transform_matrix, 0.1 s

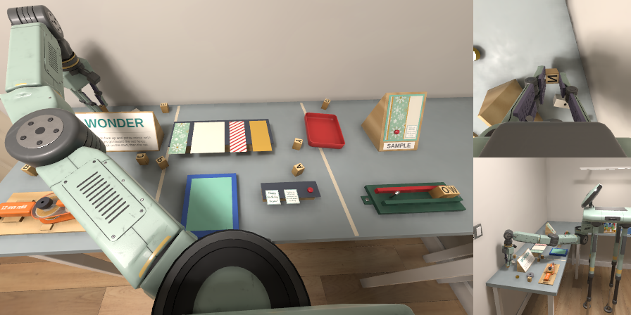R 796 443 64, 12 5 -99, 91 -40 9, 24. Base. Head -3 52. Camera 231 -4 460, 61 -3 -79, -5 -100 0
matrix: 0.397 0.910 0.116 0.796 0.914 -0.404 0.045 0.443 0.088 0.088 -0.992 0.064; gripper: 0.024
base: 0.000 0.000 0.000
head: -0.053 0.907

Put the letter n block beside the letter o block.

matrix: 0.389 0.914 0.114 0.791 0.917 -0.396 0.047 0.430 0.088 0.086 -0.992 0.116; gripper: 0.020
head: -0.055 0.905
